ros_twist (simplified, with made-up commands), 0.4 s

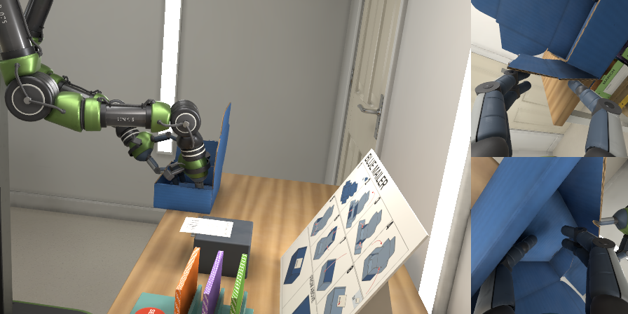R 499 -5 35, -24 59 -77, -71 43 55, 38, tips 0 -28 146, 12 26 147, -12 27 147. L 440 165 67, 98 -13 -14, -17 -34 -92, 59, tips 0 39 145, 12 -38 147, -12 -37 147. Base. Camera 722 -1307 503, -7 96 -27, 99 10 9

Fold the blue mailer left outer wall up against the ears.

right_twist: {linear: {x: 0.000, y: 0.000, z: 0.000}, angular: {x: 0.00, y: 0.00, z: 0.00}}
right_gripper: {position: 0.062}
right_thumb: {thumb_x: 0.000, thumb_y: 0.000, thumb_z: 0.000}
right_index: {index_x: 0.000, index_y: 0.000, index_z: 0.000}
right_middle: {middle_x: 0.000, middle_y: 0.000, middle_z: 0.000}
left_twist: {linear: {x: 0.010, y: -0.063, z: 0.022}, angular: {x: 1.06, y: 0.13, z: -0.31}}
left_gripper: {position: 0.059}
left_thumb: {thumb_x: 0.000, thumb_y: 0.000, thumb_z: 0.000}
left_index: {index_x: 0.000, index_y: 0.001, index_z: -0.003}
left_middle: {middle_x: 0.000, middle_y: 0.000, middle_z: 0.000}
cmd_vel: {linear: {x: 0.000, y: 0.000}, angular: {z: 0.000}}
